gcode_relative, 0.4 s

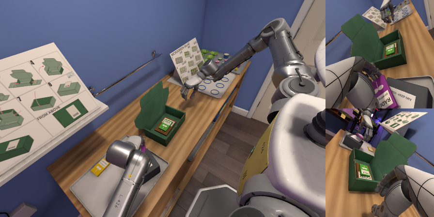R 552 -355 122, 10 18 -98, 50 84 21, 27, tips 15 29 134, 25 72 136, 7 73 135, -11 72 131. L 533 135 124, 3 -2 -100, -54 84 -3, 80, tips 10 0 133, 25 -96 135, 7 -97 135, -12 -96 131. Base. Camera 202 338 762, 46 -55 -69, -80 -60 -5

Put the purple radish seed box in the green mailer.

T1 G91 G1 X0.1 Y-0.4 Z-0.2 A0.0 B0.0 C0.0 S27.1
T2 G91 G1 X15.4 Y-91.5 Z-1.3 A0.1 B-0.4 C-9.3 S65.3
